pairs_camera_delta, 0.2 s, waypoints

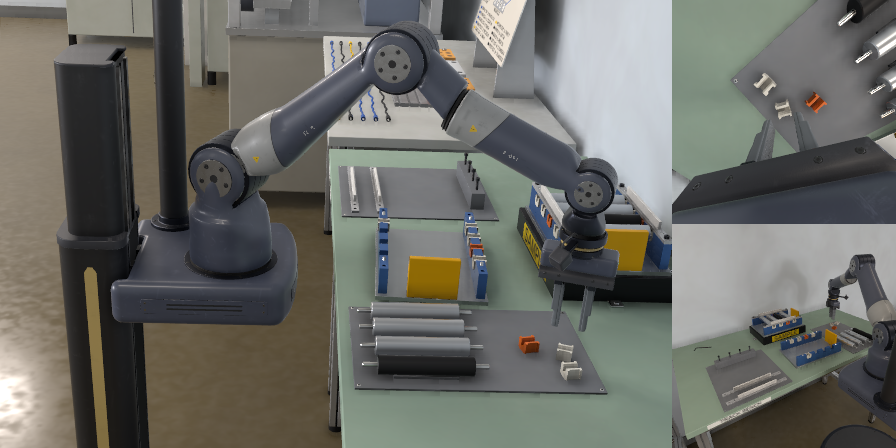R 364 149 1410, -4 92 40, -94 -17 28, 30. Base. Camera 756, 4 -92 -40

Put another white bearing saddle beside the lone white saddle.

position x=+1 y=+17 z=+6 rotation rx=-0.2 ry=+0.1 rz=-0.2 | base forward=+0 left=+0 turn_left=+0.0
